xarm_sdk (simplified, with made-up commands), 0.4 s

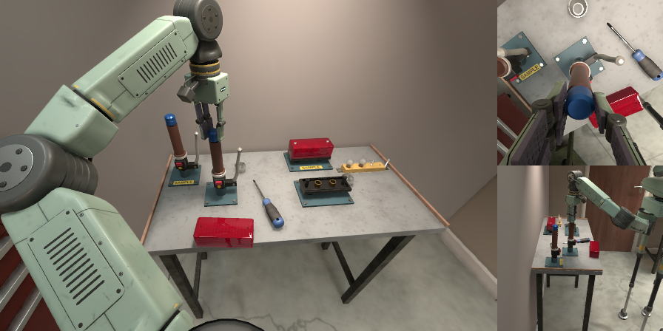R 715 -58 1063, 0 0 -100, -69 -73 0, 30. Base. Camera 238 -23 1344, 74 -20 -65, -27 -96 0
arm.set_servo_cartesian([715.0, -58.1, 1062.9, 179.8, -0.2, -43.5])
arm.set_gripper_position(213)
base.move(0.0, 0.0, 0.0)

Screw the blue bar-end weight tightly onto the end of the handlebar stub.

arm.set_servo_cartesian([714.7, -57.9, 1063.4, 180.1, 0.0, -14.1])
arm.set_gripper_position(319)
